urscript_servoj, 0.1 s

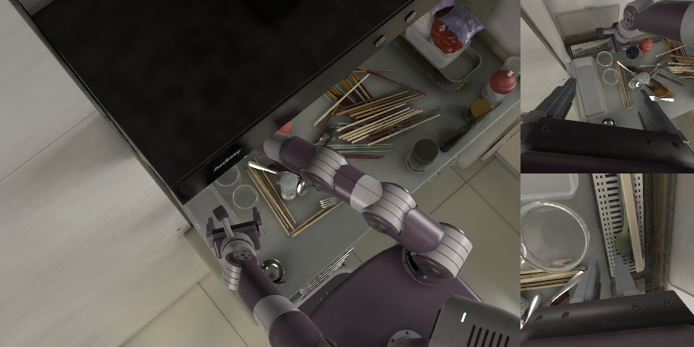R joints -16 69 11 43 1 43 104, 647 -16 76, 23 8 -97, 97 2 23, 25. L joints 0 -13 12 131 51 22 111, 413 124 356, 57 -29 -77, -45 -89 1, 94. Torso joints 737. Base. Camera 131 207 1579, 26 -16 -95, -63 -77 -4
servoj([-0.2819, 1.1993, 0.1953, 0.7501, 0.0175, 0.7510, 1.8159]) # right
rq_move(186) # right
servoj([-0.0051, -0.2354, 0.2124, 2.2808, 0.8852, 0.3799, 1.9297]) # left
rq_move(0) # left
set_torso([0.737])
set_base([0.000, 0.000, 0.0000])

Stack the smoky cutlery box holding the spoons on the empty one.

servoj([-0.2817, 1.2775, 0.1719, 0.6917, 0.0173, 0.7534, 1.8160]) # right
set_base([0.000, 0.000, -0.0001])
